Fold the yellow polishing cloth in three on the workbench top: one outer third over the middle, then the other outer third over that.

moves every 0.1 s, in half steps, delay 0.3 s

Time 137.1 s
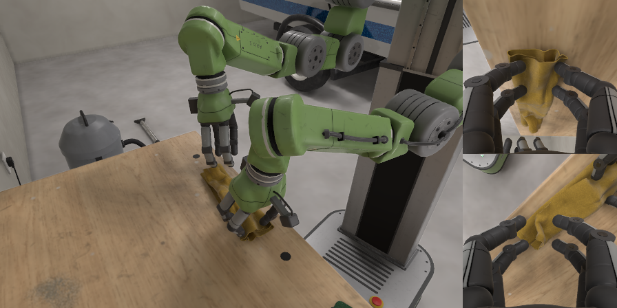C535 R495607398511599488483490402032t518476647i518524646m482524646r482476646e543571454 L506620364484595526414500449035t518525646i518475647m482475647r482525647e583579382

R503500499
R503508499
R503516499
R502522501e500506500 Le498500499
R502522501
R502520501
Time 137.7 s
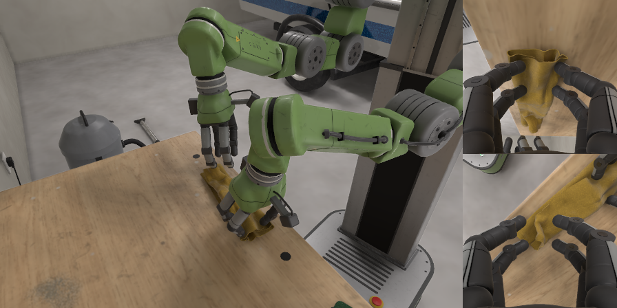C535 R495608398511599488483490402032t518476647i518524646m482524646r482476646e543572454 L506620364484595526414500449035t518525646i518474647m482475647r482525647e583579382

R502518501
R503510499
hold
hold
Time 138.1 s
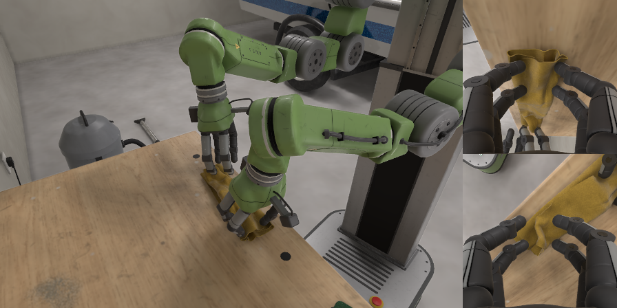C535 R495613398511599488483490402032t518476647i518524646m482524646r482476646e544574455 L506620364484595526414500449035t518525646i518474647m482475647r482525647e583579382

R502498501
Rt500503500i500498500m500498500r500503500
Rt500505500i500496500m500496500r500505500 Li500500499
Rt500505500
Rt500505500i500496500m500496500r500505500
Rt500505500i500496500m500496500r500505500 Li500500501
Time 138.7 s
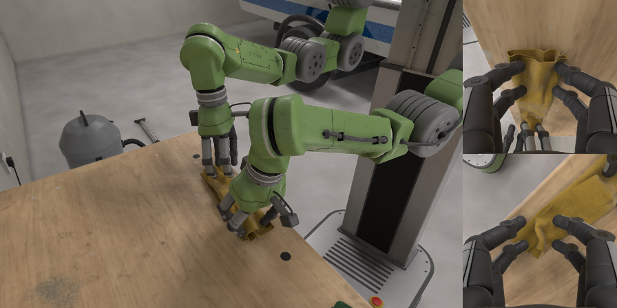C535 R495614398511599488483490402031t518476647i518524646m482524646r482476646e544575455 L506620364484595526414500449035t518525646i518474647m482475647r482525647e583579382

Rt500505500i500496500m500496500r500505500
Rt500505500i500496500m500496500r500505500
Rt500505500i500496500m500496500r500505500
Rt500505500i500496500m500496500r500505500
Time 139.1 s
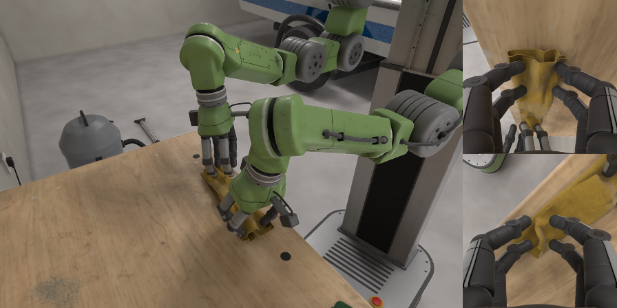C535 R495614398511599488483490402020t518483647i518519646m482519646r482482647e544575455 L506620364484595526414500449035t518525646i518474646m482475647r482525647e583579382

Rt500505500i500496500m500496500r500505500
Rt500505500i500496500m500496500r500505500
Rt500505500i500496500m500496500r500505500
Rt500505500i500496500m500496500r500505500
